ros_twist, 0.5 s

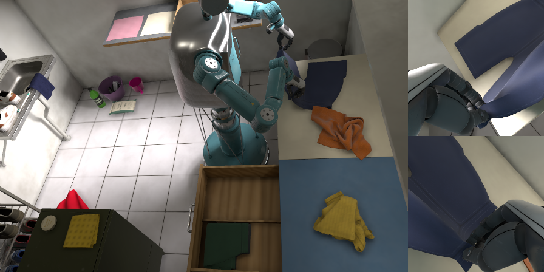R 400 -119 909, -23 0 -97, 97 0 -23, 1, tips 16 40 123, 21 56 125, 5 56 125. L 362 166 964, -30 0 -95, -95 0 30, 0, tips 17 -43 123, 22 -57 125, 5 -54 124. Base. Camera 355 -1178 2121, -25 55 -79, 97 10 -24

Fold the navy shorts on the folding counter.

right_twist: {linear: {x: -0.010, y: -0.001, z: 0.008}, angular: {x: 0.01, y: 0.03, z: 0.00}}
right_gripper: {position: 0.000}
right_thumb: {thumb_x: 0.000, thumb_y: 0.000, thumb_z: 0.000}
right_index: {index_x: -0.001, index_y: -0.002, index_z: -0.001}
right_middle: {middle_x: 0.000, middle_y: 0.000, middle_z: 0.000}
left_twist: {linear: {x: -0.003, y: -0.001, z: 0.014}, angular: {x: 0.00, y: 0.04, z: -0.01}}
left_gripper: {position: 0.000}
left_thumb: {thumb_x: 0.000, thumb_y: 0.000, thumb_z: 0.000}
left_index: {index_x: 0.000, index_y: 0.000, index_z: 0.000}
left_middle: {middle_x: 0.001, middle_y: 0.002, middle_z: -0.001}
cmd_vel: {linear: {x: 0.000, y: 0.000}, angular: {z: 0.000}}
